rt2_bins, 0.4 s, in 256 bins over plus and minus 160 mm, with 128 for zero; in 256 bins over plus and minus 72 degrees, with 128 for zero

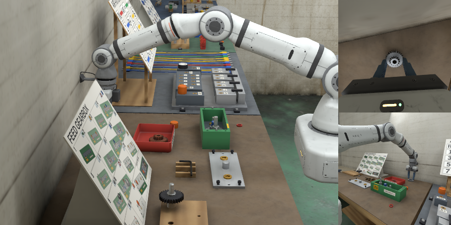R 785 -63 33, 0 0 -100, -3 -100 0, 44. Base. Camera 408 1660 672, 9 -94 -33, -99 -10 1

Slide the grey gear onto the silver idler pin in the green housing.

0 128 128 123 128 128 128 152 128 128 128
